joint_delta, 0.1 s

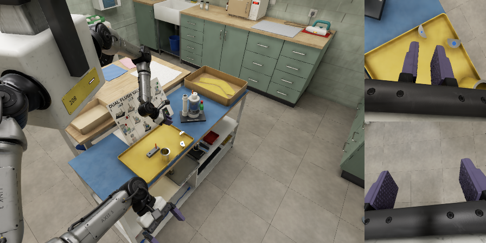R joints 56 57 -99 120 -2 -84 -69, 472 -312 324, 75 -34 -57, -41 -91 0, 94. L joints 13 59 -82 113 -26 -73 -62, 301 344 160, 67 30 -68, 40 -92 0, 21. Torso joints 612. Base. Camera 552 -516 1012, -14 71 -69, 98 19 0

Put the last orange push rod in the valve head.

R500500500500500500500500 L481442484481472478487503 B500500500
